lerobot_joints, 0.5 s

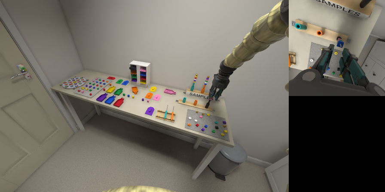R joints 134 7 -11 85 5 -48 -2, 840 -389 955, 1 0 -100, -24 -97 -1, 28. Torso joints 595. Camera 136 12 1456, 78 11 -62, 14 -99 0
{"j1.pos": 134.2, "j2.pos": 6.6, "j3.pos": -11.2, "j4.pos": 85.3, "j5.pos": 5.3, "j6.pos": -48.0, "j7.pos": -2.4, "grip.pos": 25, "t1.pos": 594.8}

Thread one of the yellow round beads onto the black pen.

{"j1.pos": 132.2, "j2.pos": 8.8, "j3.pos": -9.3, "j4.pos": 93.7, "j5.pos": 1.9, "j6.pos": -37.7, "j7.pos": -9.3, "grip.pos": 25, "t1.pos": 594.8}
